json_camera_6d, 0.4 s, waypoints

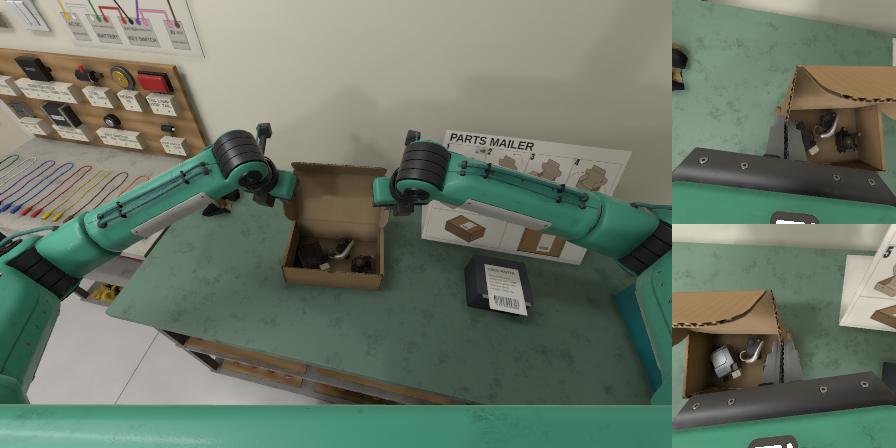R 122 -45 652, -6 19 98, 100 -4 7, 2. L -119 -62 669, 18 21 96, 95 20 -22, 2. Base. Head 0 50. Camera 669, 0 -64 -77
{"right": {"position": [0.122, -0.045, 0.652], "rotation": [-0.055, -0.982, 0.183, 0.996, -0.042, 0.073], "gripper": 0.002}, "left": {"position": [-0.119, -0.062, 0.669], "rotation": [0.241, -0.957, 0.164, 0.954, 0.203, -0.219], "gripper": 0.002}, "base": [0.000, 0.000, 0.000], "head": [0.001, 0.873]}

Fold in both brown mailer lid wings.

{"right": {"position": [0.103, -0.005, 0.645], "rotation": [0.112, -0.983, -0.147, 0.986, 0.128, -0.108], "gripper": 0.000}, "left": {"position": [-0.110, -0.022, 0.660], "rotation": [0.032, -0.992, -0.126, 0.998, 0.038, -0.049], "gripper": 0.000}, "base": [0.000, 0.000, 0.000], "head": [0.001, 0.873]}
